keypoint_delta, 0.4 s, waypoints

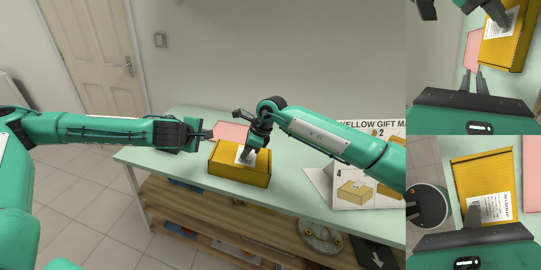R 154 420 470, -25 96 8, 33 0 94, 0. L 12 351 511, 52 50 70, -17 86 -48, 14. Base. Head 21 34. Camera 528, 0 57 82, 100 0 0

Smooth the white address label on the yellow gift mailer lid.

R500496500501499500501499500 L500500500500500500500500500 B500500500
